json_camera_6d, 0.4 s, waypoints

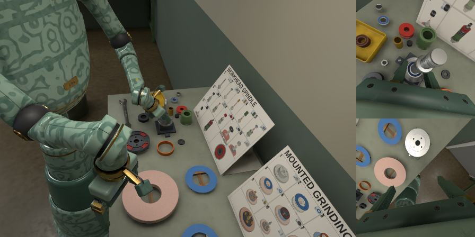R -139 194 571, -6 74 67, -39 60 -70, 110. L -58 -8 1117, 43 38 82, 59 57 -57, 40. Base. Camera 811, 6 -74 -67
{"right": {"position": [-0.139, 0.194, 0.571], "rotation": [0.920, 0.299, -0.255, -0.388, 0.597, -0.702], "gripper": 0.110}, "left": {"position": [-0.058, -0.008, 1.117], "rotation": [0.684, -0.729, -0.017, 0.590, 0.567, -0.574], "gripper": 0.040}, "base": [0.000, 0.000, 0.000]}

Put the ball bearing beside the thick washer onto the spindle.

{"right": {"position": [-0.139, 0.194, 0.571], "rotation": [0.920, 0.298, -0.255, -0.388, 0.598, -0.702], "gripper": 0.110}, "left": {"position": [-0.060, -0.005, 1.119], "rotation": [0.685, -0.729, -0.018, 0.589, 0.568, -0.575], "gripper": 0.056}, "base": [0.000, 0.000, 0.000]}
